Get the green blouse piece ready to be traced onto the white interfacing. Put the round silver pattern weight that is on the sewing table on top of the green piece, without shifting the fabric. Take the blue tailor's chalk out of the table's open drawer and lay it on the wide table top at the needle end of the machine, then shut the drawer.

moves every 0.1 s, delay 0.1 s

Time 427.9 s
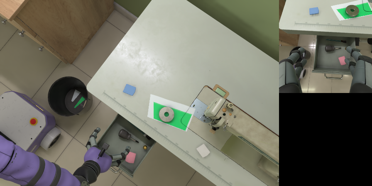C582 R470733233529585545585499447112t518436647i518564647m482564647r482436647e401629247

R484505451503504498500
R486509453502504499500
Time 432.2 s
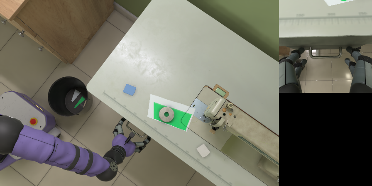C582 R492763245535581547580500441112t519436646i518564647m482564647r482436647e411662246

R502500503
R502500502
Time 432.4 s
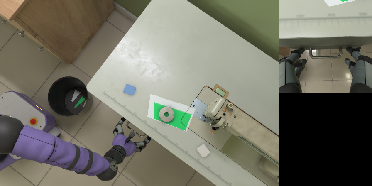C582 R492763246535581547580500441112t519436646i518564647m482564647r482436647e411662246

R502500503
R502500504t500501501
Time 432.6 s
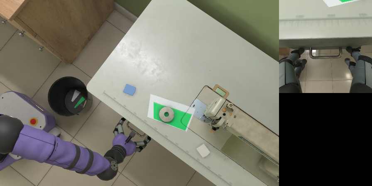C582 R493763246535581547580500440112t518436646i518564647m482564647r482436647e411663246

R500500500i500500499
hold
hold
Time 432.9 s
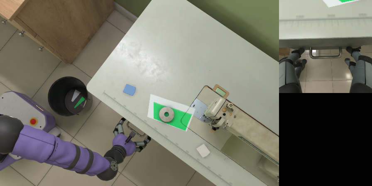C582 R493763246535581547580500440112t518436647i518564646m482564647r482436647e411663246

hold
Rt501501500i500500501
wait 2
R498500498
R495500495
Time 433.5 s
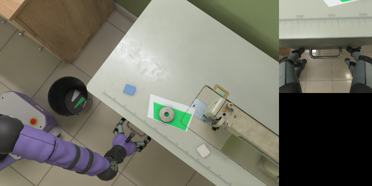C582 R493763246535581547580500441112t519436647i518564647m482564647r482436647e411663246

R491498488
R487493481t500499500
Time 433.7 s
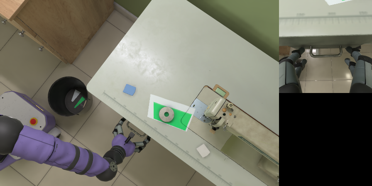C582 R491763245535581547580500440111t519437647i518564647m482564647r482436647e411662246

R484488478
R483484477
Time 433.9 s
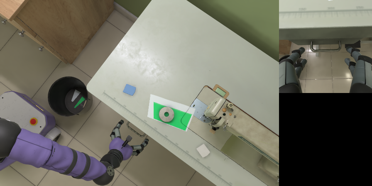C582 R489762241535581547580500440111t519437647i518564647m482564647r482436647e409660243

R486484480
R489487485t499500500
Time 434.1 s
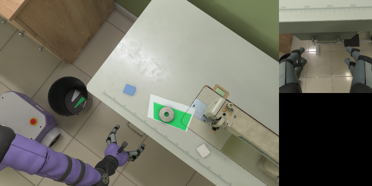C582 R485759236536581547580499440112t519436647i518564647m482564647r482436647e408655240

R493492492
R498496497
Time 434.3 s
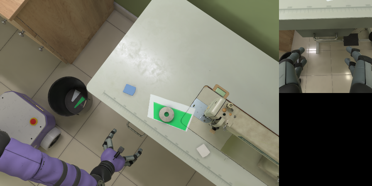C582 R482756232535581547580499440112t519436647i518564647m482564647r482436647e406652239

hold
hold
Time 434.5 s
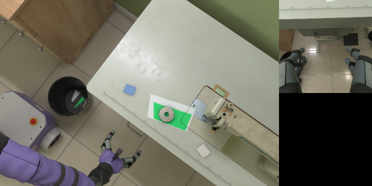C582 R482755232535581547580500440112t518436647i518564647m482564647r482436647e406651238

hold
hold
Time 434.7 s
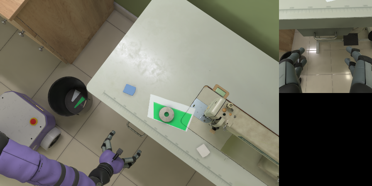C582 R482755231535581547580500440112t518436647i518564647m482564647r482436647e406652238

hold
hold
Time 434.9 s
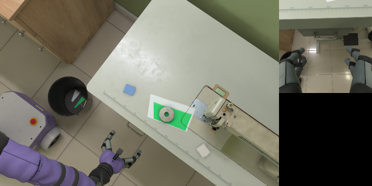C582 R482755232535581547580500440112t518436647i518564647m482564647r482436647e406652238

hold
hold
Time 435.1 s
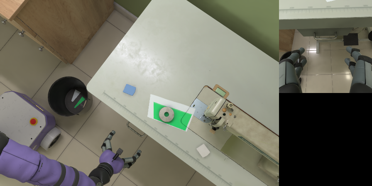C582 R482755232535581547580500440112t518436647i518564647m482564647r482436647e406652238

hold
hold
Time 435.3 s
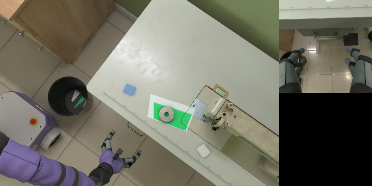C582 R482755232535581547580500440112t518436647i518564647m482564647r482436647e406652238

done
